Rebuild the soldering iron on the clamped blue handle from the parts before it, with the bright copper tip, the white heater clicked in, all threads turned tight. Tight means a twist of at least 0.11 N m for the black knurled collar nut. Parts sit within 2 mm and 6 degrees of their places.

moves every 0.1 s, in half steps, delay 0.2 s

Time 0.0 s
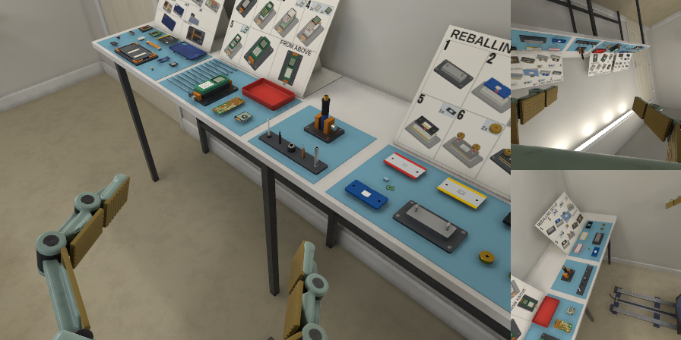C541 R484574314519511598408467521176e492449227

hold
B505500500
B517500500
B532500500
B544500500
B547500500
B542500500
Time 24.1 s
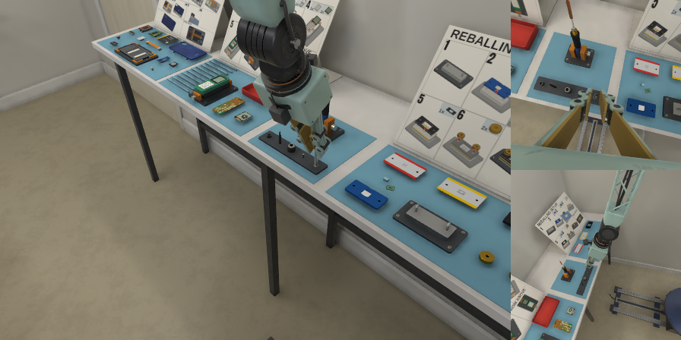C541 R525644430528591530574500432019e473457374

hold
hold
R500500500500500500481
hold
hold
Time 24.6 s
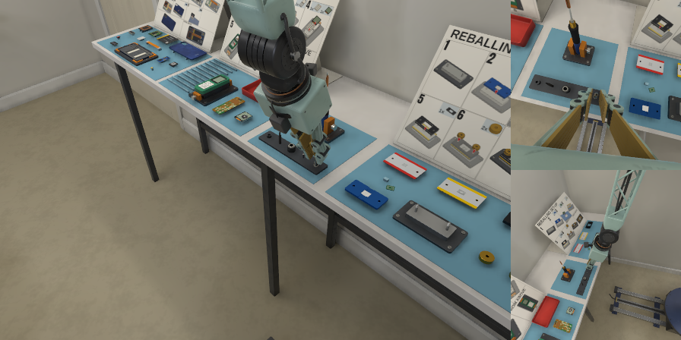C541 R525648430528591530574500432019e474460375

hold
hold
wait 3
R500484500
R500464500
R500438500
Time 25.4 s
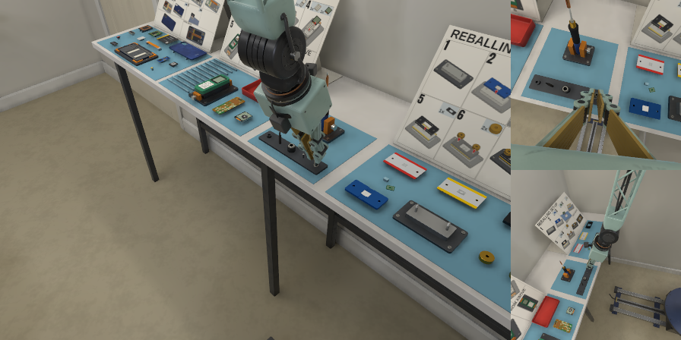C541 R525648430528591530574500432008e474460375

R501420505
R503410515
R506410526499498502500
R511414541
R516418557500496500500
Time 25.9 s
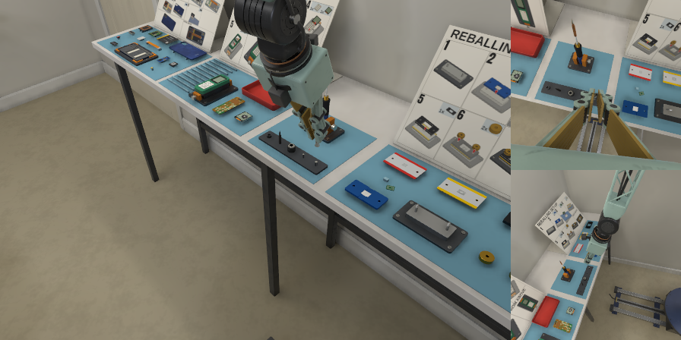C541 R525630432528591531574500432008e468446369

R517426572500496500500
R520436578500496500500
R522442582501496498500
R520444583504494498500
R518452573
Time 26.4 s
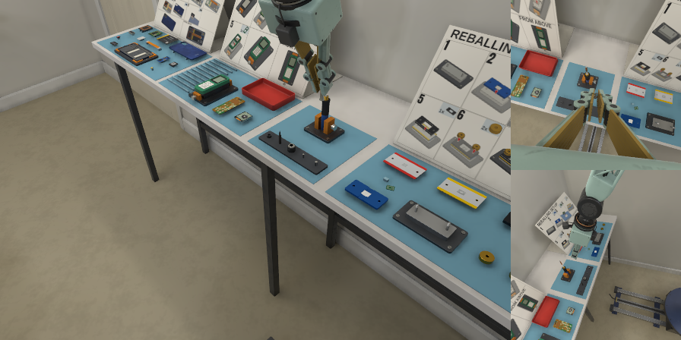C541 R529609447526592530576500435008e461438367

R516466560504496498500
R511492541
R509512524
R506522510
R502522504
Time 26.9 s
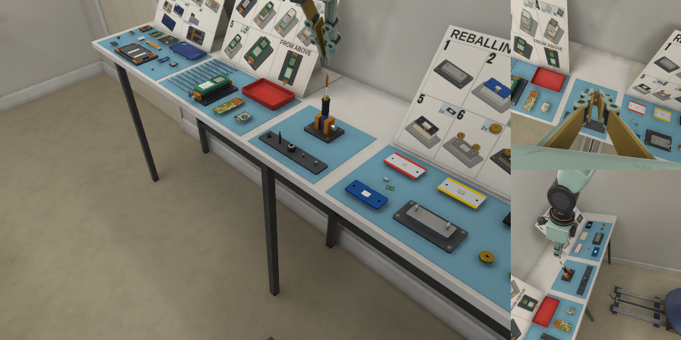C541 R534599465525592531578499438008e459441371

R500514500
R500506500
hold
hold
R500514500
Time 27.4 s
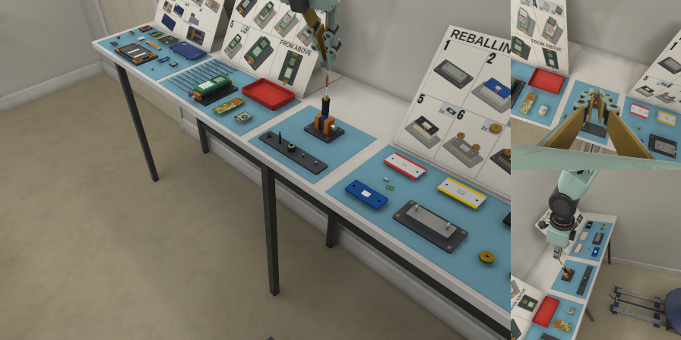C541 R535603466526591532578500438008e460443373

R500526500
R500538500
R500542500
R500544500
R500546500
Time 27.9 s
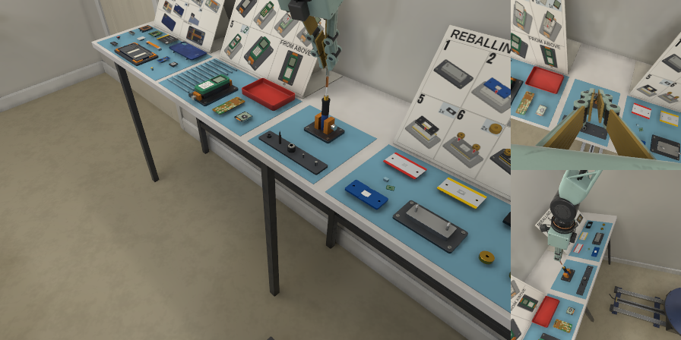C541 R535608466526591532578500438008e462446375

R500540500
R500536500
R500528500
R500514500
R499508497
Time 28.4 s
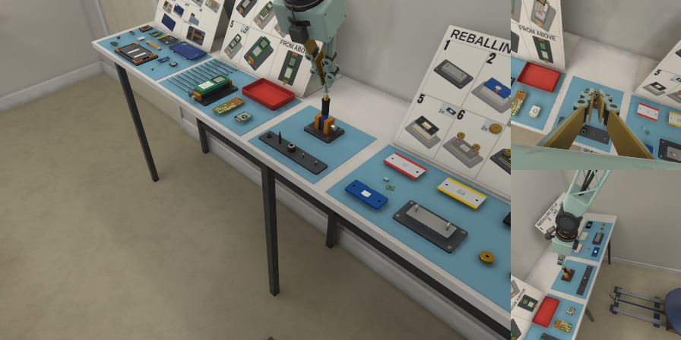C541 R535620466526591532578500438008e464454379

hold
hold
R500502500499500502512
hold
hold
